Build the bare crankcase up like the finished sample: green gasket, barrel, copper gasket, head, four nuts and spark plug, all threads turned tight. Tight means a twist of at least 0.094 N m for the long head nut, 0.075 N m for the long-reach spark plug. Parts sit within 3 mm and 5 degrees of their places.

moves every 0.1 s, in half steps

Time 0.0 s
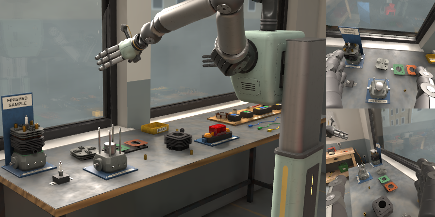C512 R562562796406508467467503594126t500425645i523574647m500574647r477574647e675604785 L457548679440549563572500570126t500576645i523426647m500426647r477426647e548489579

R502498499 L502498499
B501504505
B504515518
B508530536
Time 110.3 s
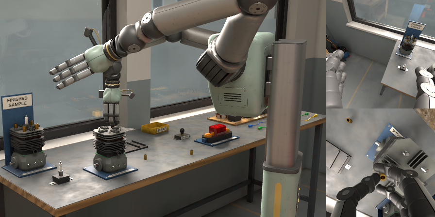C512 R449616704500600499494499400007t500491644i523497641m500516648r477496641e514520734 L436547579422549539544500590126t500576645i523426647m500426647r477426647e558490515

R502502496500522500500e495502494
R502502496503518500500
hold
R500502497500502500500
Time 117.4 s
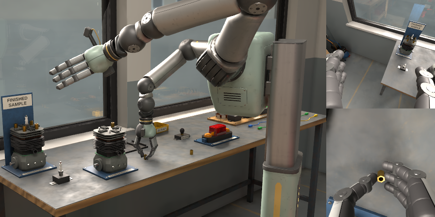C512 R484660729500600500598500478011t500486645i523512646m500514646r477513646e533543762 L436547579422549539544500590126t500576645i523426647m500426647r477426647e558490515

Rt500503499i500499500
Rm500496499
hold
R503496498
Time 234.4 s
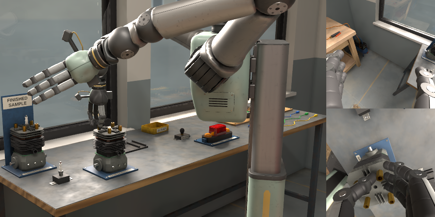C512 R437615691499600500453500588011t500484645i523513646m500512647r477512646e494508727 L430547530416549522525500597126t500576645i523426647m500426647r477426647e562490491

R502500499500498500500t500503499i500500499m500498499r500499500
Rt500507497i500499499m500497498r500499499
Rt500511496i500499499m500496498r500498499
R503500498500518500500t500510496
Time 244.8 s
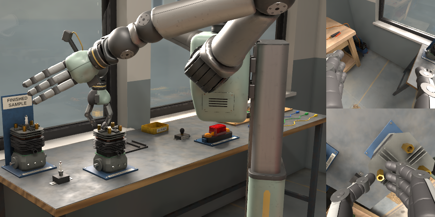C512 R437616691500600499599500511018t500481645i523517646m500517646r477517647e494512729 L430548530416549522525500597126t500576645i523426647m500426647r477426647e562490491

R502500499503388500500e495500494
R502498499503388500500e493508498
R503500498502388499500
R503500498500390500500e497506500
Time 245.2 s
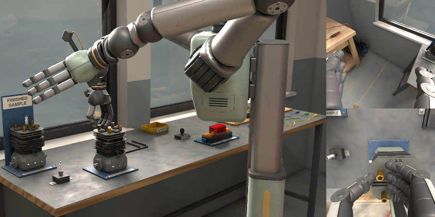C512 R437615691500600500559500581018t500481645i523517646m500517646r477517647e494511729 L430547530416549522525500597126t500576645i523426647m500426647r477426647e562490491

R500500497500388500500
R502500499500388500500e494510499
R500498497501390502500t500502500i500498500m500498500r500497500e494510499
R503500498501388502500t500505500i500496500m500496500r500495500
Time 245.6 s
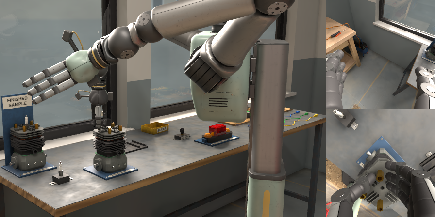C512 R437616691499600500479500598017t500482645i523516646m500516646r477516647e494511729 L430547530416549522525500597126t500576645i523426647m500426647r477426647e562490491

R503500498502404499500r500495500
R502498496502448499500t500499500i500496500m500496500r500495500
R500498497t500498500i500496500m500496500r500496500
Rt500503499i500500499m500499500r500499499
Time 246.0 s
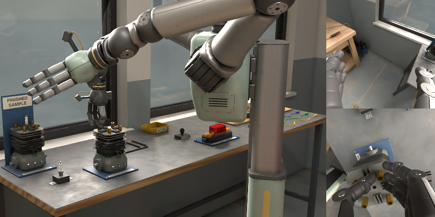C512 R437615691500600500448500586012t500482645i523512646m500513647r477511647e494509727 L430548530416549522525500597126t500576645i523426647m500426647r477426647e562490491

Rt500507498i500499499m500498499r500498499
R503500498500500500500t500511496i500498499m500497498r500497498
R503500498500502500500r500498499
R502500499500538500500t500509497r500498499
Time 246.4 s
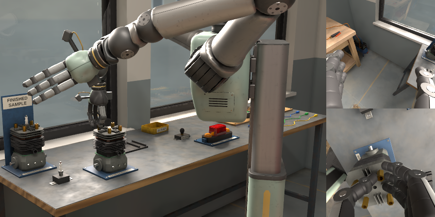C512 R437616691500600500451500587009t500486644i523510645m500513646r477509645e494510728 L430548530416549522525500597126t500576645i523426647m500426647r477426647e562490491

R503498500500582500500m500496499
R503498500498606501500t500507498m500495499
R503500500498612501500r500499500
R503498500500616500500i500499500m500494498
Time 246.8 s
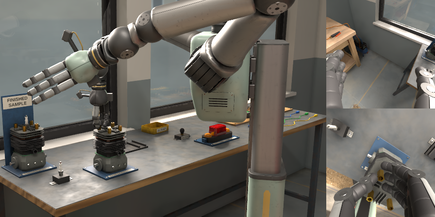C512 R437616691500600499526501596009t500486645i523510645m500513646r477508645e494514730 L430548530416549522525500597126t500576645i523426647m500426647r477426647e562490491

R504498499500612500500t500508497r500499500e494520502
R503500498500612500500
R503500498500614500500i500499500r500499500
R505498496500614500500m500494498e496508498
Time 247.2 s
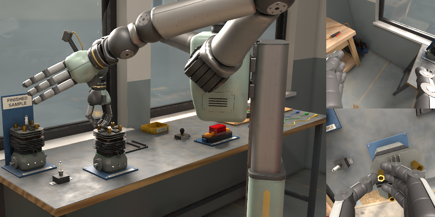C512 R437616691500600500589501545009t500487645i523509645m500513646r477507645e494518732 L430548530416549522525500597126t500576645i523426647m500426647r477426647e562490491

R505498496500612500500e496500495
R505498496500612500500
R505500496497614500500m500493498e496506498
R503498495498614501500
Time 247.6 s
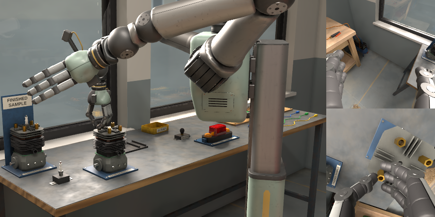C512 R437616691500600500593500464009t500487645i523508645m500513647r477507645e494518732 L430547530416549522525500597126t500576645i523426647m500426647r477426647e562490492

R503498495500612500500e495506497
R503500495499610498500e494498492
R502498493500610500500t500508497
R501498494500614500500e495506497
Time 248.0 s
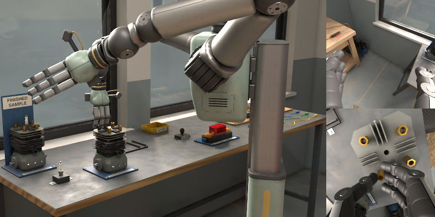C512 R437616691500600500536500407009t500486645i523508645m500513647r477507645e493518731 L430547530416549522525500597126t500576645i523426647m500426647r477426647e562490492

R502498496498612501500e496500495
R501498494498610501500
R501498494498612501500r500499500e495504497
R499498496498612501500e495498494
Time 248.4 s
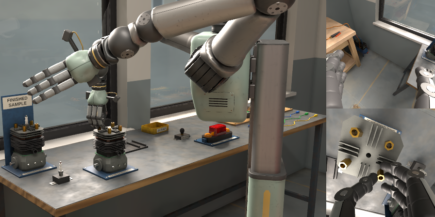C512 R437616691500600500456500410009t500486645i523508645m500513647r477506645e494518732 L430547530416549522525500597126t500576645i523426647m500426647r477426647e562490491

R499498496500612500500
R499498496500614500500e495508497
R500498497498614501500t500507497m500494498e496504498
R500498497498612501500t500503499m500498499
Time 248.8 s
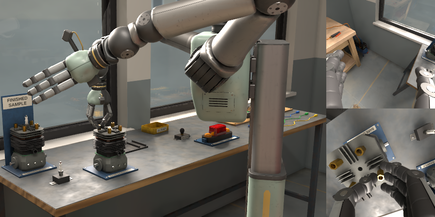C512 R437616691500600500404500473009t500486645i523508645m500513647r477506645e493518731 L430547530416549522525500597126t500576645i523426647m500426647r477426647e562490491

R500498497498606501500t500499500m500501500e497518502
R499498498500538500500i500501500r500501500
R500498497501448502500t500499500i500502500m500501500r500502500
R502500496501400502500m500501500
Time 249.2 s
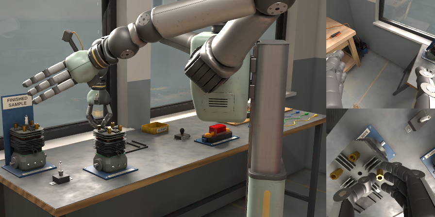C512 R437615691499600500403499476013t500484645i523509645m500514647r477507645e494519732 L430548530416549522525500597126t500576645i523426647m500426647r477426647e562490491

R502500496502388499500t500499499i500503500m500503500r500503500e494486489
R502500499502390499500t500496499i500504500m500504500r500505500
R503500498500388500500r500504500e496482488
R503500498500388500500t500497499
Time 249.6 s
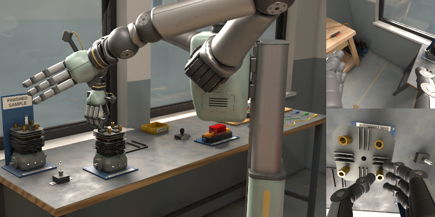C512 R437616691500600500452499412019t500481645i523513645m500517647r477511645e494515730 L430548530416549522525500597126t500576645i523426647m500426647r477426647e562490491

R503498498501390502500t500499500i500503501r500505501
R505498496501388502500t500501500i500503501r500505501e496482485
R505500496502390499500i500503501r500505501e495494491
R503498498502390499500r500503501
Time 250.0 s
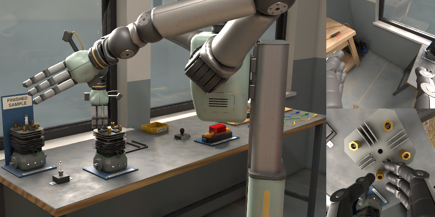C512 R437615691500600500532500405020t500481644i523516646m500518647r477516646e494511728 L430547530416549522525500597126t500576645i523426647m500426647r477426647e562490491

R503500498502390499500i500502501r500502501e496510501
R503500498501386502500
R504502499500388500500e497506500
R503498498500388500500e494510499
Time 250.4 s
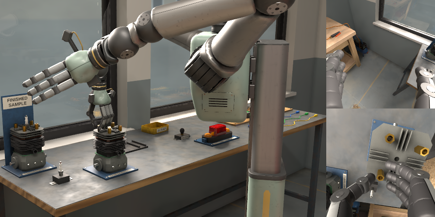C512 R437616691500600499592500461019t500481644i523517647m500518647r477517647e494511729 L430548530416549522525500597126t500576645i523426647m500426647r477426647e562490491

R503498498503390500500
R502500499501388502500e496506498
R502500499500390500500
R502500499502390499500e496512501
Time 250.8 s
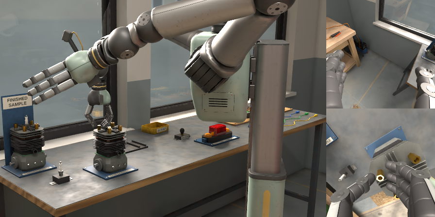C512 R437616691500600500591500541019t500481644i523517647m500518647r477517647e494511729 L430548530416549522525500597126t500576645i523426647m500426647r477426647e562490491

R503498498501388502500
R503500498501386502500e496506498
R500498497501388502500e493510498
R500500497502390499500
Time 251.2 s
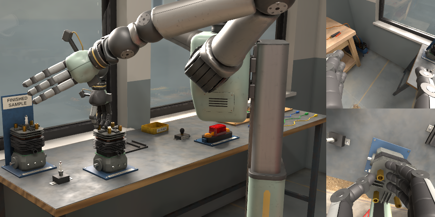C512 R437615691499600500530501596019t500481644i523517647m500518647r477517647e494512729 L430547530416549522525500597126t500576645i523426647m500426647r477426647e562490491

R502500499502390499500i500499500m500498500r500499500e495506497
R502498496500388500500t500503501i500495500m500495500r500495500
R503500498500390500500t500504501m500494500
R503498498501426502500i500494500m500494500r500495500
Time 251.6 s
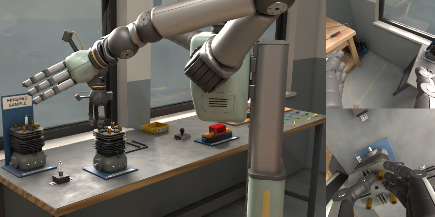C512 R437616691500600500453500588013t500483645i523513647m500514647r477513647e494510728 L430547530416549522525500597126t500576645i523426647m500426647r477426647e562490491

R503498498501470502500t500505500r500496500
Rt500503499i500499500m500498499r500499500
Rt500506497i500499499m500497498r500498499
R500500497500504500500t500508496i500497498m500495497r500497498
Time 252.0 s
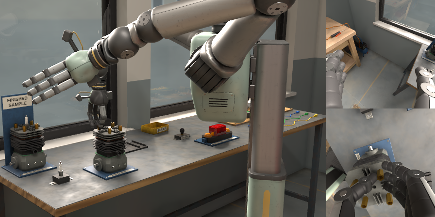C512 R437615691499600500448500585010t500485645i523511646m500513647r477511646e494509728 L430547530416549522525500597126t500576645i523426647m500426647r477426647e562490491

R502500499500536500500
R502498499500576500500t500509497i500497499m500493498r500497499
R502498499500600500500t500508497
R502500499500604500500
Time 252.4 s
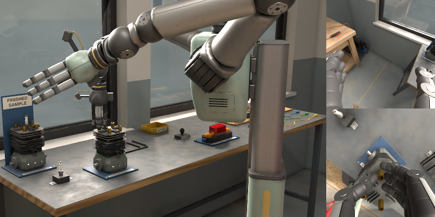C512 R437616691500600500500500600009t500486645i523508645m500513647r477508645e494513729 L430547530416549522525500597126t500576645i523426647m500426647r477426647e562490491

R502498499500606500500i500499500
R503498498498608501500
R503498498498606501500
R503500498500606500500e495520504
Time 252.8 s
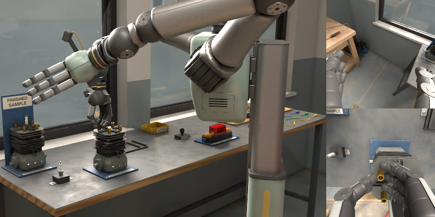C512 R437616691499600500571501571009t500486645i523507645m500513647r477507645e494518732 L430548530416549522525500597126t500576645i523426647m500426647r477426647e562490491

R503500498500606500500m500492497e495506497
R503498498500606500500e496498495
R503498498500604500500
R502498496500606500500e494512499
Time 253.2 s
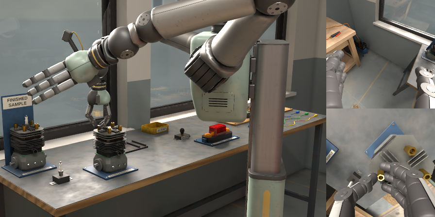C512 R437616691500600500600500499009t500486645i523507645m500513647r477507645e494518732 L430547530416549522525500597126t500576645i523426647m500426647r477426647e562490491

R502498496498604501500e496500495
R503498495498604501500
R503498495500602500500e496506498
R502498496499606498500e495498494
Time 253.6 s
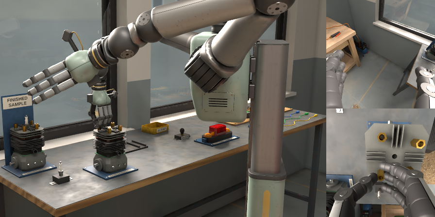C512 R437616691500600500571500429009t500486645i523507645m500513647r477507645e494518732 L430547530416549522525500597126t500576645i523426647m500426647r477426647e562490492

R502498496500606500500
R502498496500606500500e496506498
R502498496498604501500e496498495
R501498494498604501500
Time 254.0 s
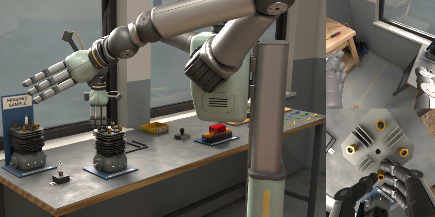C512 R437616691500600500500500400009t500486645i523507645m500513647r477507645e494517731 L430547530416549522525500597126t500576645i523426647m500426647r477426647e562490492

R501498494500606500500e495504497
R501498494500602500500t500507498m500493498e493502495
R499498496500602500500t500503499m500497499
R499498496498600501500t500500499m500501500e498502497
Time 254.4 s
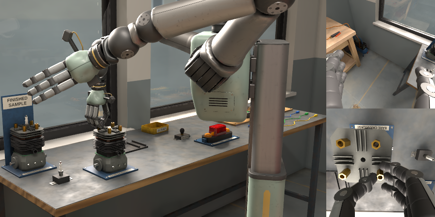C512 R437616691500600500430500429010t500485645i523507645m500512647r477507645e493519731 L430548530416549522525500597126t500576645i523426647m500426647r477426647e562490491

R502498496498534501500t500500499i500501500r500501500
R502498496500454500500t500500499i500502500m500502500r500502500e497484490
R502500496502410499500m500502500
R502498496501398502500t500499500i500503500m500503500r500503500
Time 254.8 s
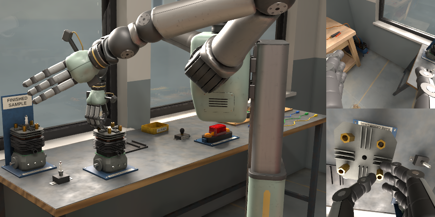C512 R437616691500600500457500409014t500483645i523508645m500514647r477509645e493515730 L430547530416549522525500597126t500576645i523426647m500426647r477426647e562490491

R503500498501400502500t500497500i500504500m500504500r500504500
R502500499500400500500
R504500499502398499500t500497499
R503500498503396500500t500499500i500503501r500503501
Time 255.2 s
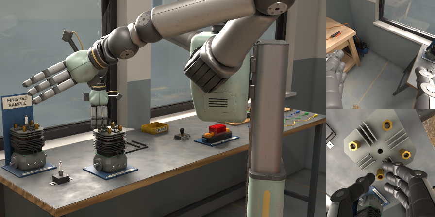C512 R437616691500600500531500405020t500480645i523512645m500518647r477512645e494512729 L430548530416549522525500597126t500576645i523426647m500426647r477426647e562490491

R505500496501396502500t500501500i500504501r500504501
R506498498500398500500t500501500i500502501m500498499r500503501e497510502
R504498499502398499500t500504500i500498501m500494499r500498501
R502500499502402499500t500505500e494512499
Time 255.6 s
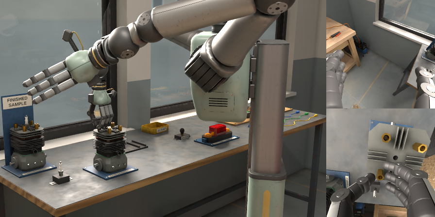C512 R437615691500600500588500453015t500482645i523513646m500515646r477514646e494511729 L430547530416549522525500597126t500576645i523426647m500426647r477426647e562490491

R500500497500434500500i500496500m500495500
R503500498500474500500t500505500i500497500m500501500r500497500
Rt500501500i500499500m500499500r500501500
Rt500503499i500499500m500497499r500499500
R503500498t500506497i500498499m500495499r500497499
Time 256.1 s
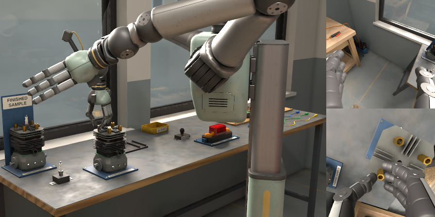C512 R437615691500600500596500472011t500485645i523510646m500514647r477512646e494512729 L430547530416549522525500597126t500576645i523426647m500426647r477426647e562490491

Rm500497499r500498499
Rt500506498i500497499m500496499r500497499
hold
R506500498m500495499
Rt500506498m500495498
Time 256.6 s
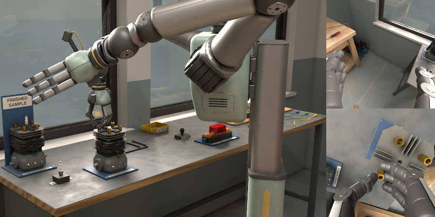C512 R437616691500600500596500472010t500486645i523507645m500513647r477509645e494512729 L430548530416549522525500597126t500576645i523426647m500426647r477426647e562490492

Rt500507497m500495498r500499500
Rt500508497i500499500m500495498
R503500498t500513494i500496498m500492497r500496498
R503500498500502500500t500521489i500492496m500488495r500492496
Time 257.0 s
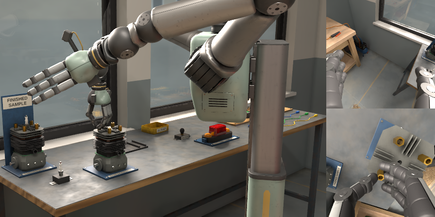C512 R437616691500600500596500472009t500487644i523505644m500513647r477506644e494512729 L430548530416549522525500597126t500576645i523426647m500426647r477426647e562490492

R503500498500510500500t500524487i500491496m500485494r500491496
R503498498500524500500
R506498498500534500500t500521489m500483493
R506498498500538500500m500482492
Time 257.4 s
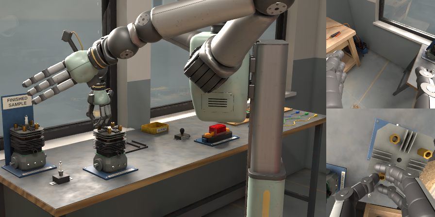C512 R436616691500600499589500455007t500489643i523498641m500514647r477499641e494513730 L430548530416549522525500597126t500576645i523426647m500426647r477426647e562490492

R506498498500538500500i500499500m500481492r500498500
R504500499500538500500
R504500499500540500500
R504498499500540500500
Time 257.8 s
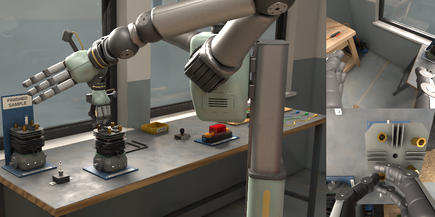C512 R436616692500600499572500431007t500490643i523497641m500515647r477497641e494515731 L430547530416549522525500597126t500576645i523426647m500426647r477426647e562490492

R504500499501540502500
R504500499501540502500i500499500m500479492
R504500499500538500500
R503500500500540500500
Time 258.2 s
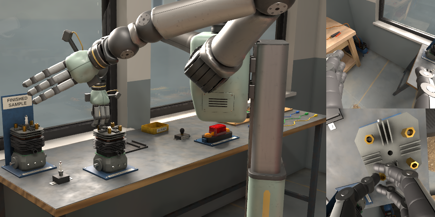C512 R436616692500600499550500413007t500491643i523497641m500515647r477497641e494517732 L430547530416549522525500597126t500576645i523426647m500426647r477426647e562490492

R503500500500540500500
R503500500500538500500t500519491m500477491
R503500500500538500500
R504500499502540499500
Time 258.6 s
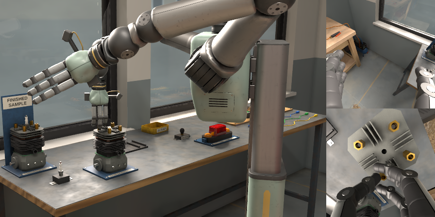C512 R437616692500600499523499403007t500492643i523496641m500516648r477497641e494519733 L430547530416549522525500597126t500576645i523426647m500426647r477426647e562490491

R504500499503538500500i500499500m500475490r500499500
R504500499501538502500e496504498
R504500499500538500500i500498500m500474489r500498500e498490494
R504500499500538500500
